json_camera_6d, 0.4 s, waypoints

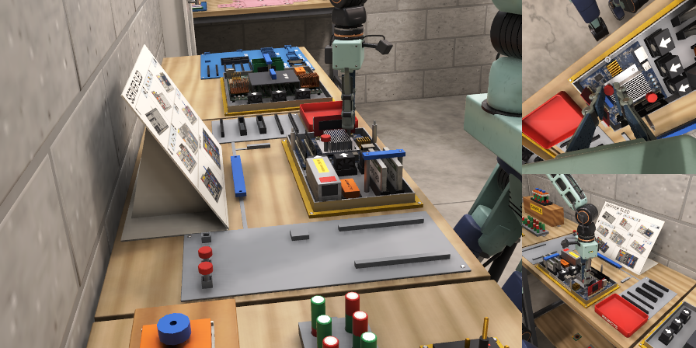R 200 -128 1363, 6 92 39, -24 39 -89, 20. Base. Camera 511, -6 -92 -40
{"arm": {"position": [0.200, -0.128, 1.363], "rotation": [0.969, 0.044, -0.241, -0.239, 0.395, -0.887], "gripper": 0.020}, "base": [0.000, 0.000, 0.000]}

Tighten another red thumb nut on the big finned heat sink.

{"arm": {"position": [0.200, -0.129, 1.363], "rotation": [0.729, 0.228, -0.645, -0.682, 0.322, -0.657], "gripper": 0.011}, "base": [0.000, 0.000, 0.000]}
